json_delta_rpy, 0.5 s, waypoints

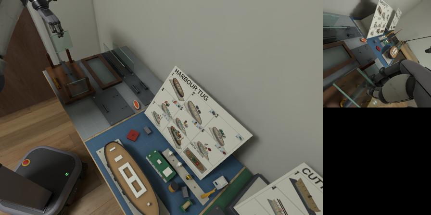R 514 -88 1028, -6 -9 -99, -50 -86 11, 0, tips 12 35 105, 21 45 105, 5 46 105, -8 36 48. Base. Camera -156 -669 1565, 60 1 -80, 22 -96 15

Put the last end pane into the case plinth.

{"arm": {"position": {"x": -2.7, "y": 49.2, "z": -16.1}, "rotation": {"roll": -0.3, "pitch": -0.1, "yaw": -9.0}, "thumb": {"thumb_x": 2.0, "thumb_y": 16.1, "thumb_z": -6.6}, "index": {"index_x": -2.1, "index_y": -7.5, "index_z": -3.1}, "middle": {"middle_x": -0.4, "middle_y": -5.5, "middle_z": -3.4}, "ring": {"ring_x": 0.1, "ring_y": -0.8, "ring_z": 0.6}}}
